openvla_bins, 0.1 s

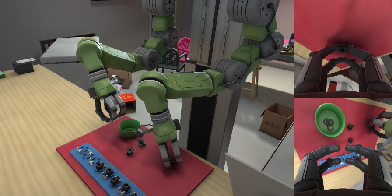R -115 79 728, 32 94 14, 64 -10 -76, 10, tips 18 -13 131, 18 13 130, -18 13 131, -18 -13 131. L 85 198 663, 28 91 31, 2 -33 94, 16, tips 18 15 146, 18 -17 146, -18 -7 143, -18 6 143. Base. Camera 508, 0 -89 -45

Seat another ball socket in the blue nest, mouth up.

128 128 128 128 128 128 20 128 128 128 128 128 128 128 128 128 128 128 128 128 128 128 128 128 128 2 128 130 129 128 123 130 128 127 128 128 129 128 128 128 128
